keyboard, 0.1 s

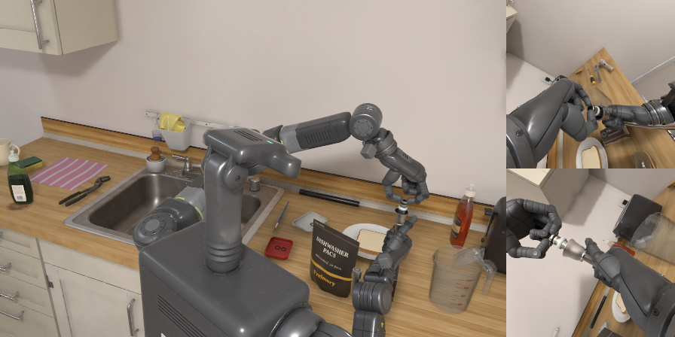R 351 627 969, -18 -29 94, 98 -6 17, 0, tips 64 97 78, 23 43 57, 5 42 52, -12 41 46, -28 39 49. L 372 542 918, 7 100 2, -94 6 32, 1, tips 17 -35 104, 19 -58 106, 7 -43 72, -10 -41 64, -21 -40 58. Base. Camera 865, 1 45 90, 100 -2 0

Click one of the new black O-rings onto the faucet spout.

L> f1
